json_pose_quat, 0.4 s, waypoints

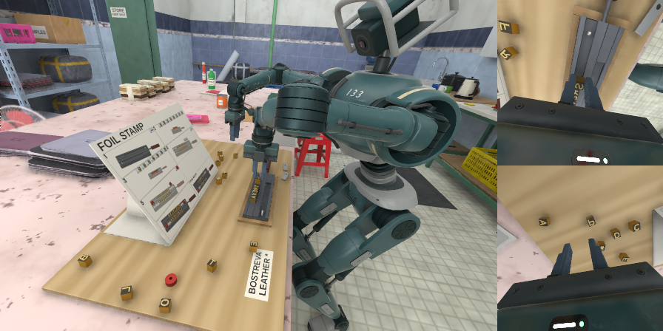R 435 -286 101, 1 0 -100, 46 89 0, 32. L 360 13 77, 0 -1 -100, -96 27 0, 17. Base. Camera 476 671 480, -10 -87 -48, -99 9 6
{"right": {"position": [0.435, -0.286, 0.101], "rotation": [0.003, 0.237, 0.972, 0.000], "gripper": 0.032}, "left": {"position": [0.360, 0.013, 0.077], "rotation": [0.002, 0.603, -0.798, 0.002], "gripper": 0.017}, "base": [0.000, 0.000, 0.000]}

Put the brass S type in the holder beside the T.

{"left": {"position": [0.360, 0.013, 0.057], "rotation": [0.003, 0.602, -0.798, 0.003], "gripper": 0.009}}
